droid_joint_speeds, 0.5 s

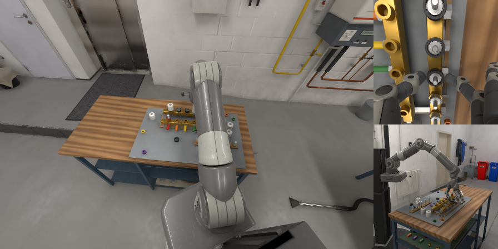R joints 15 53 -7 74 -10 61 -9, 694 -222 100, 1 0 -100, 85 -52 1, 39, tips 0 -33 176, 30 107 171, 0 29 177, -30 112 167. Torso joints 837. Base. Head -22 51. Camera 11 128 861, 59 -24 -77, -38 -92 0

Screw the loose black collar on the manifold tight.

[0.24, 0.00, 0.41, -0.01, -0.41, 0.01, -1.63, 0.80, 0.000, 0.010, 0.000, 0.000, 0.016, -0.015, 0.000, -0.007, 0.000, 0.000, 0.011, -0.008, 0.000, 0.000, 0.000, 0.000, 0.00, 0.00]
